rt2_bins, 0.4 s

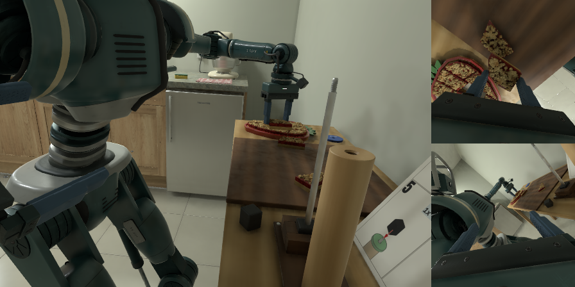R 181 -292 221, 17 98 0, 79 -14 -60, 110. L 367 412 85, 0 0 -100, -82 -57 0, 61. Base. Camera 397 -499 314, -23 91 -34, 96 26 5

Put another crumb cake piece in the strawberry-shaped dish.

0 128 128 128 128 128 128 0 139 201 126 128 128 129 123 128 128 128
